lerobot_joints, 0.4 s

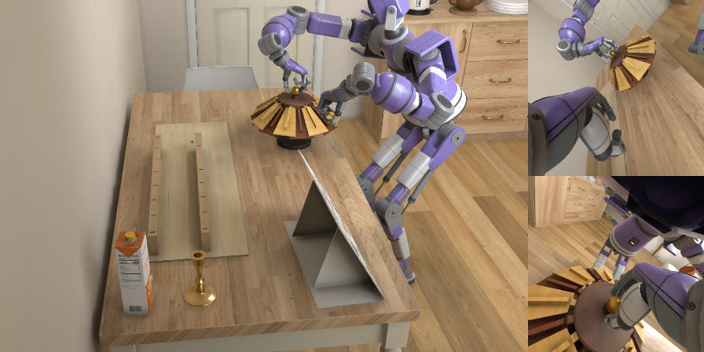R joints 134 26 -102 77 -44 104 64, 469 -94 226, 0 1 -100, -98 20 0, 37, tips 15 20 125, 24 73 126, 7 73 126, -10 40 66. L joints 97 60 -38 88 -76 87 107, 556 299 273, 39 0 -92, 0 100 0, 10, tips 17 -29 106, 18 -65 108, 6 -44 74, -10 -41 65. Torso joints 360. Base. Camera 1503 1911 1147, -36 -79 -50, -91 41 1
{"right_j1.pos": 134.3, "right_j2.pos": 25.7, "right_j3.pos": -102.2, "right_j4.pos": 76.9, "right_j5.pos": -43.9, "right_j6.pos": 103.8, "right_j7.pos": 63.8, "right_grip.pos": 39, "right_thumb_x.pos": 15.0, "right_thumb_y.pos": 20.4, "right_thumb_z.pos": 124.5, "right_index_x.pos": 23.9, "right_index_y.pos": 73.1, "right_index_z.pos": 125.6, "right_middle_x.pos": 6.8, "right_middle_y.pos": 72.5, "right_middle_z.pos": 125.7, "right_ring_x.pos": -10.1, "right_ring_y.pos": 40.1, "right_ring_z.pos": 66.1, "left_j1.pos": 96.9, "left_j2.pos": 60.4, "left_j3.pos": -37.6, "left_j4.pos": 87.8, "left_j5.pos": -76.4, "left_j6.pos": 86.6, "left_j7.pos": 107.2, "left_grip.pos": 10, "left_thumb_x.pos": 17.4, "left_thumb_y.pos": -29.4, "left_thumb_z.pos": 106.2, "left_index_x.pos": 17.7, "left_index_y.pos": -64.8, "left_index_z.pos": 108.1, "left_middle_x.pos": 6.5, "left_middle_y.pos": -43.5, "left_middle_z.pos": 73.8, "left_ring_x.pos": -9.9, "left_ring_y.pos": -40.7, "left_ring_z.pos": 65.4, "t1.pos": 359.6, "forward.pos": 0.0, "left.pos": 0.0, "turn_left.pos": 0.0}

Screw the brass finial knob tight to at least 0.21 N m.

{"right_j1.pos": 145.1, "right_j2.pos": 13.0, "right_j3.pos": -117.5, "right_j4.pos": 80.1, "right_j5.pos": -51.5, "right_j6.pos": 109.8, "right_j7.pos": 18.0, "right_grip.pos": 39, "right_thumb_x.pos": 15.2, "right_thumb_y.pos": 20.4, "right_thumb_z.pos": 124.5, "right_index_x.pos": 23.9, "right_index_y.pos": 73.2, "right_index_z.pos": 125.6, "right_middle_x.pos": 6.8, "right_middle_y.pos": 73.2, "right_middle_z.pos": 125.2, "right_ring_x.pos": -10.0, "right_ring_y.pos": 40.0, "right_ring_z.pos": 65.8, "left_j1.pos": 96.8, "left_j2.pos": 60.4, "left_j3.pos": -37.6, "left_j4.pos": 87.8, "left_j5.pos": -76.3, "left_j6.pos": 86.6, "left_j7.pos": 107.2, "left_grip.pos": 10, "left_thumb_x.pos": 18.1, "left_thumb_y.pos": -29.6, "left_thumb_z.pos": 106.2, "left_index_x.pos": 17.7, "left_index_y.pos": -64.9, "left_index_z.pos": 108.1, "left_middle_x.pos": 5.7, "left_middle_y.pos": -43.8, "left_middle_z.pos": 74.0, "left_ring_x.pos": -9.8, "left_ring_y.pos": -40.7, "left_ring_z.pos": 65.5, "t1.pos": 359.5, "forward.pos": 0.2, "left.pos": 0.0, "turn_left.pos": 0.0}
